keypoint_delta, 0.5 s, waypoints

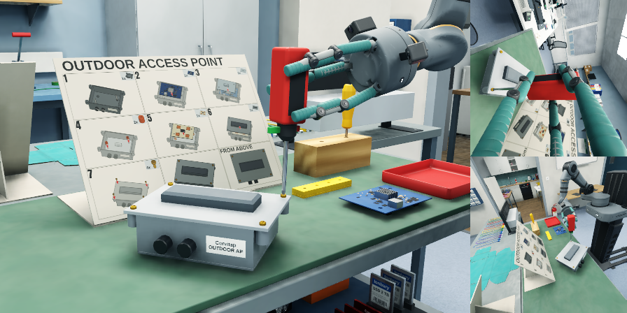R 79 73 700, -87 22 -45, 6 -84 -54, 60. Camera 314, 0 24 97, 100 -1 0

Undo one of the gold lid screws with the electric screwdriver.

R498507501501490492498515508
